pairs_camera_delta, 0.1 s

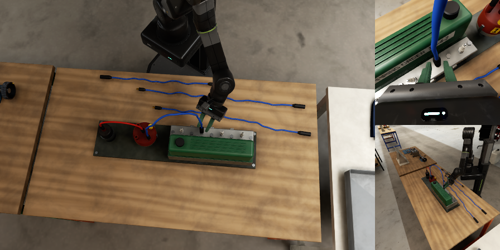R 67 6 1380, -31 75 59, -84 -51 20, 28. Base. Camera 1434, -4 -32 -95

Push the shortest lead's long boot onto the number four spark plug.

position x=+26 y=-43 z=-1 rotation rx=+1.2 ry=+1.2 rz=-0.5 | base forward=+0 left=+0 turn_left=+0.0
